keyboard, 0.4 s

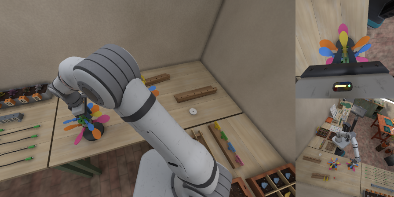R -311 605 344, 12 99 2, 29 -1 -96, 20. Base. Head 11 53. Camera 801, 0 80 60, 100 0 0

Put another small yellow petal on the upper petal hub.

> d25 r31 w48 q9 j1 z6
